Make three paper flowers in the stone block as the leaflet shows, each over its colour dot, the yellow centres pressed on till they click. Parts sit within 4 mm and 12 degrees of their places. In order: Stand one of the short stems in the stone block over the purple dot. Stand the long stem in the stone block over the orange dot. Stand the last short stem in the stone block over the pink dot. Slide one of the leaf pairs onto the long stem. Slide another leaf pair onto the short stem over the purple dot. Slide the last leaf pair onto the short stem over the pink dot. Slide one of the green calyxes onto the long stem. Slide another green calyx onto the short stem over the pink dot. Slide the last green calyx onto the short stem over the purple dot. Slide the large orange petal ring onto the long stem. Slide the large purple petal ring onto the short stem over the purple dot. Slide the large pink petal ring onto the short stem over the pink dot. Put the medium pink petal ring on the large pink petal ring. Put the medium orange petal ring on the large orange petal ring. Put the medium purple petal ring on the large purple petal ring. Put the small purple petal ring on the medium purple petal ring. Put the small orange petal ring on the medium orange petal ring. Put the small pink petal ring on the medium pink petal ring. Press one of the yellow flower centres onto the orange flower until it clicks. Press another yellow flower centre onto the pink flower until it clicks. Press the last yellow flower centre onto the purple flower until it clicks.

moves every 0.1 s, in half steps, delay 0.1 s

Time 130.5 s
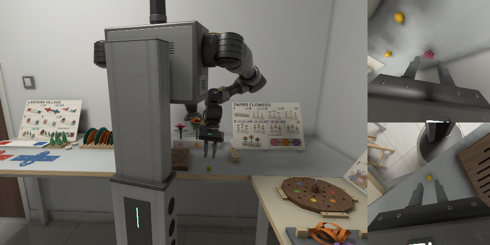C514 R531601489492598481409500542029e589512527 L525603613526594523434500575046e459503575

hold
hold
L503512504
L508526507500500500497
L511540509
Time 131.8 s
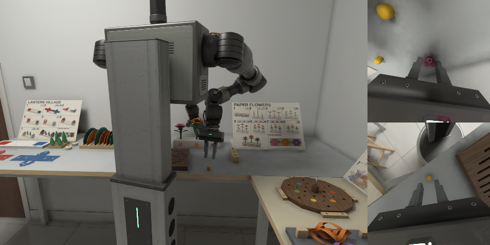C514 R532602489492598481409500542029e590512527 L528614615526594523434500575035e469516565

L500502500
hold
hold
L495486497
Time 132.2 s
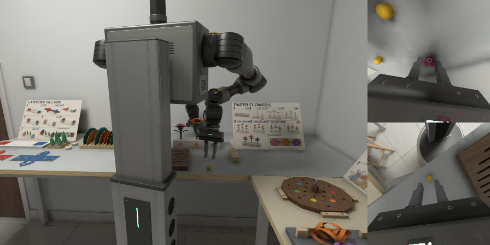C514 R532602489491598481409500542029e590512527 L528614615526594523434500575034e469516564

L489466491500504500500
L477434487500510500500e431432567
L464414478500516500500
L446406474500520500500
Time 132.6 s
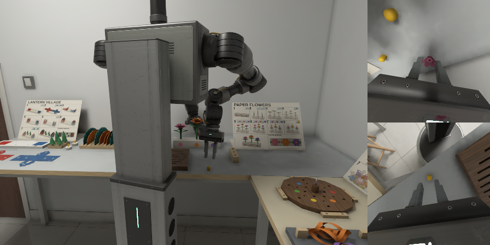C514 R532602489491598481409500542029e590512527 L526608614526594522436500577034e462509572

L430414465498522499500
L412430460498524499500
L403444452498524499500
L402452445499524502500
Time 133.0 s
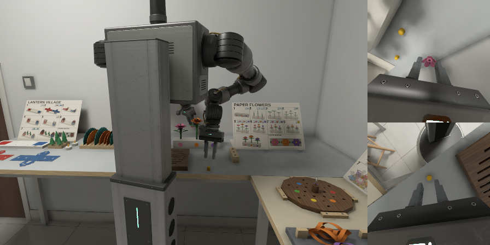C514 R532602489491598481409500542029e590512527 L513591608530594519447500585034e441492583

L410450436499524502500
L427446422497524501500
L445446410498522499500
L465450400500522500500e462454499
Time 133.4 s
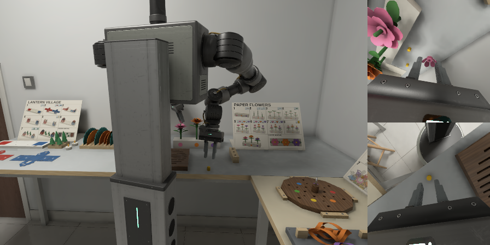C514 R531602489492598481409500542029e590512527 L496581596532594514462499592034e421483587

L478460396499520502500
L491474410499514502500
L497484427497508501500
L501490450
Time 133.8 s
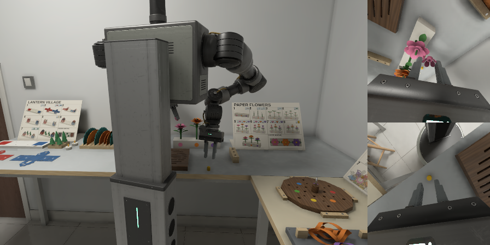C514 R532602489492598481409500542029e590512527 L490573577534594510473499596034e416476587

L501494470
L501498482
L500500488
hold
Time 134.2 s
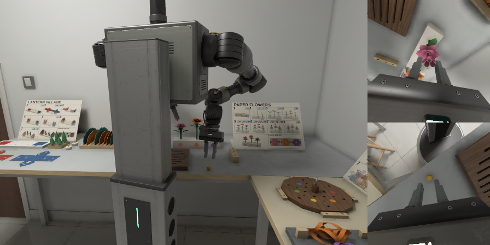C514 R532602489492598481409500542029e590512527 L491571570534594509475500597034e419475587

hold
hold
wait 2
R497512496e507522488 L514502503
R497528494500500500497e511546472 L526504507
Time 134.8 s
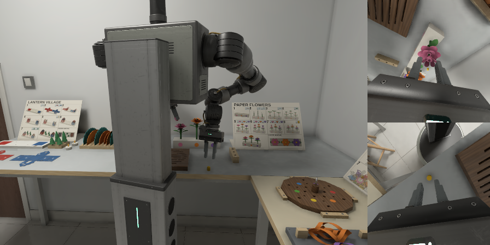C514 R532602489492598481409500542029e590512527 L490571569534594509475500597034e419475587

R496544491e511554467 L530510508
R496550491e505550471 L524516507
R498544492502500501497e503534479 L514520503
R497530494e502524485 L503520502
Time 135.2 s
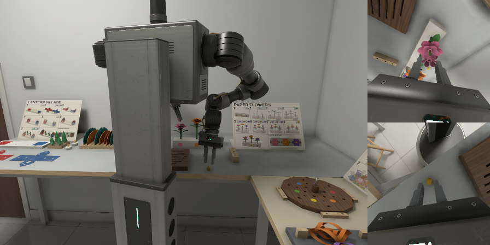C514 R531609487491598481409500542026e591521521 L496573570534594509475500597034e423476587

R497516498500500500497 L499518502
R497508498 L498520499
R498504499500500500497 L500518500
L500514500
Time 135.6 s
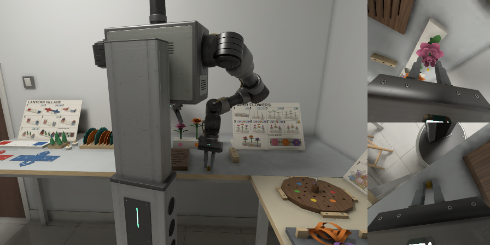C514 R530613486491598481409500542019e591524519 L496577570534594509475500597034e424480587

R500502500500500500497 L500506500
hold
R500500500
hold
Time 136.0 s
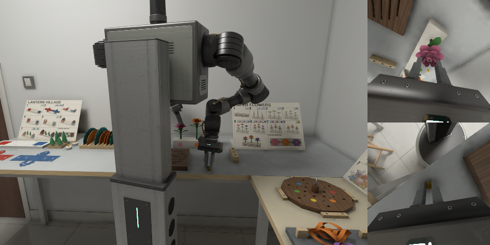C514 R530614486491598481409500542015e591525519 L496579570534594509475500597034e424481587

hold
L500500500500500500513
hold
hold
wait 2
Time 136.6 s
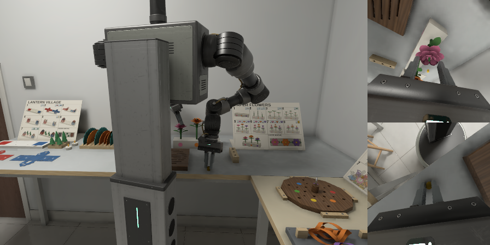C514 R530614486491598481409500542015e591525519 L496579570534594509475500597047e424482587

hold
R500492500 L500492500
R500474500 L497476501
R499452506 L486464501
R497430521500502500500 L465460501
R493420544500504500500 L455464502e457462499
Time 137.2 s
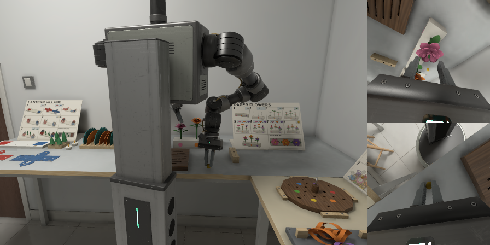C514 R530609487491598481409500542015e591522521 L495575571534594509475500597047e423478587

R489426572500504500500 L457470503
R483438591500506500500 L469480503
R479448603500506500500 L483490502
R473450602500504500500e475428532 L495496502
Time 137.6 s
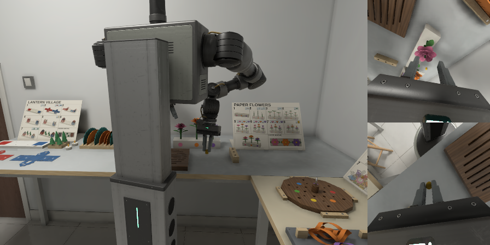C514 R528595499490598482411500545015e590506529 L487569571534594509475500597047e415473586

R465444595500504500500e468428532
R460438592500504500500e465428531
R462434591500506500500
R473438593500506500500
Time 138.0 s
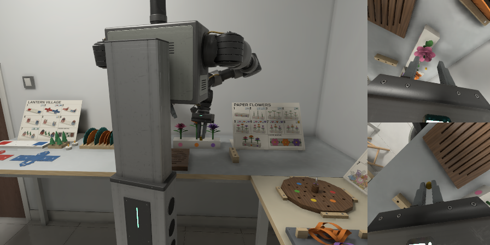C514 R522584519490598482412500548015e584492535 L486569571534594509475500597047e414472586

R484442599500506500500 L500498500
R495448603500504500500
R502454607500504500500
R507460607502506501500
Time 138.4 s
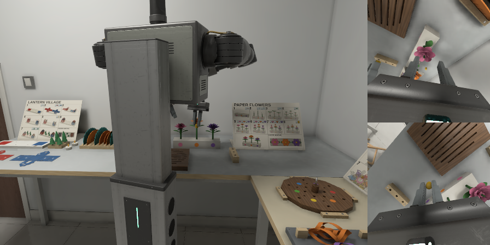C514 R518572538490598482414500551015e580481537 L486568571534594509475500597047e413472586

R509466602
R512472589502504501500e473468508
R512476573501504498500e475472509
R508484551
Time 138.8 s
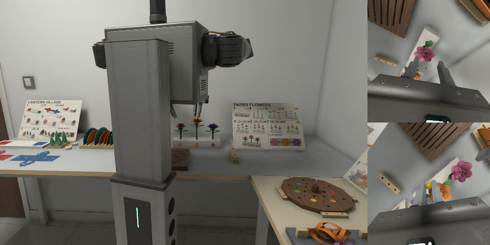C514 R520565558488598482415500553015e575474539 L486568571534594509475500597047e413472586

R505490532
R503496520
R503498511
R502498505
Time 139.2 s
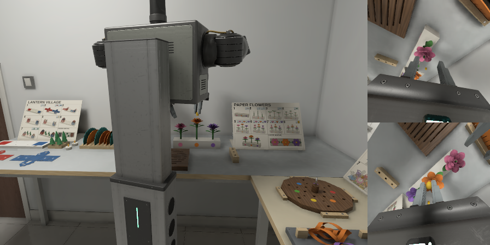C514 R521563566489598483416500554015e572472540 L486569571534594509475500597047e413472586

hold
hold
R500500500
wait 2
R496508507500502500494
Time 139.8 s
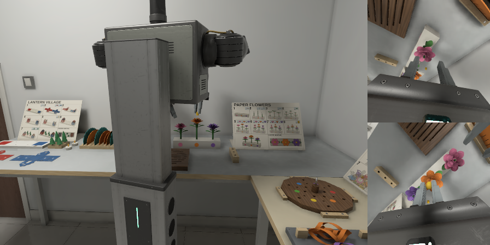C514 R521562567489598483416500554015e571471540 L486568571534594509475500597047e413472586

R493518512
R494524510500500500494
R497524505
R499522502
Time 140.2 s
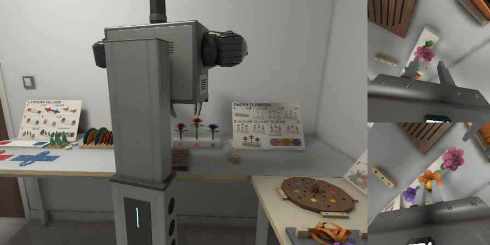C514 R520566568489598483416500555015e569474541 L486569571534594509475500597047e413472586

R500522500
R501522498
R500522500
R500520500
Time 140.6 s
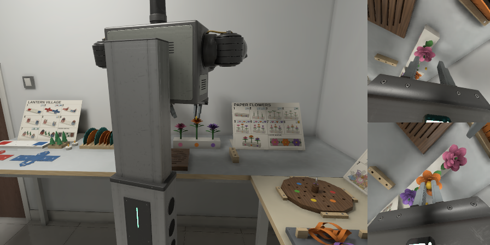C514 R520570568489598483416500555014e569477541 L486568571534594509475500597047e413472586

R501524498
R501524498
R503522499
R503514499
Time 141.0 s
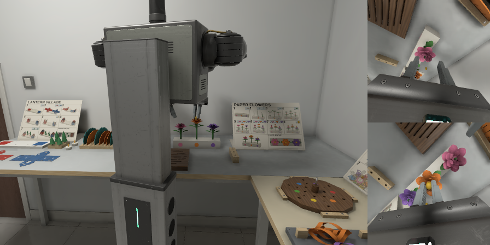C514 R520570568489598483416500555015e568477542 L486568571534594509475500597047e413472586

R503506499
R503498499
R503492499
R501490498
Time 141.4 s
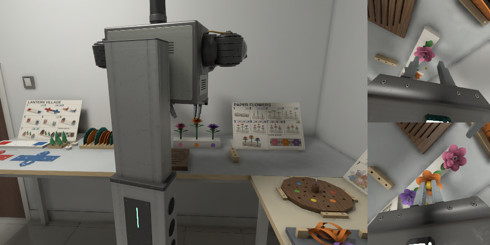C514 R520570569489598483416500555015e568477542 L486569571534594509475500597047e413472586

R501490498
hold
R500496500
hold
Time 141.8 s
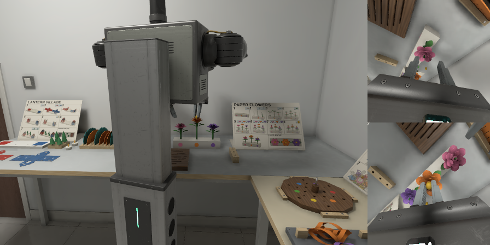C514 R520569568489598483416500555015e569476541 L486568571534594509475500597047e413472586

hold
hold
R500506500
R500510500500500500513
R500510500
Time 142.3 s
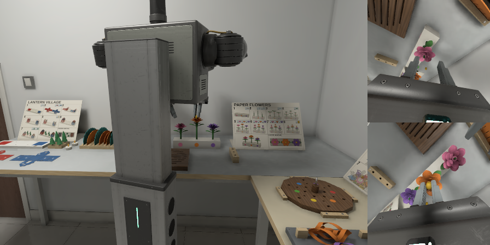C514 R520569568489598483416500555015e569476541 L486568571534594509475500597047e413472586

hold
hold
R501498498
R501484498
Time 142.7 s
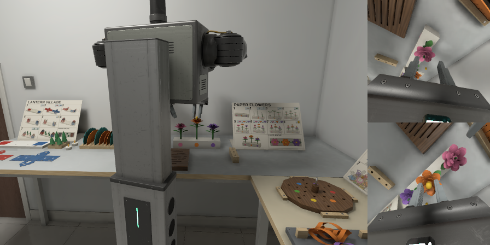C514 R520570569489598483416500555028e569477542 L486568571534594509475500597047e413472586

R504470500 L502500501
R519458506 L507504508500504500500
R540454511 L512506516502510501500
R567460519 L520512530501520503500
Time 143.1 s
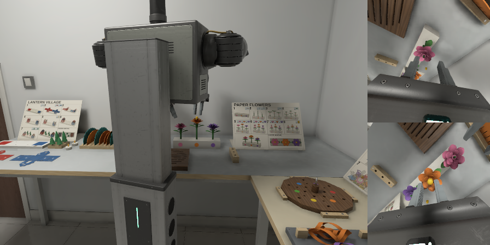C514 R522564569489598483416500555028e570474541 L487569572534594508476500597047e414472586

R591470526 L529518539500528504481
R603484533 L533524548500534504500
R602492534e523482488 L534526549500538504500
R590492532 L533528551500538504500
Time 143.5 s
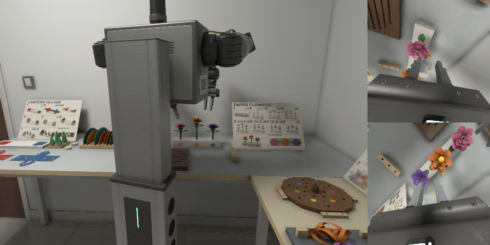C514 R540559574489598483416500555028e577469537 L492573580532595502496499600029e417475587

R577488527 L532530550500538504500
R558490519 L536532546501540503500
R542492512 L541530541503540504500
R526496507 L550526533503538504500
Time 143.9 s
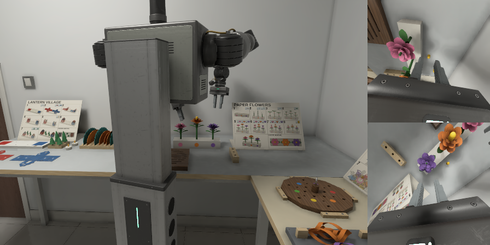C514 R554557579489598483416500555028e580466536 L499579590529595493523500597028e426478587

R514498503 L557522521502538505500
L564518508503538504500
L564516500504538505500
L562520491504538505500
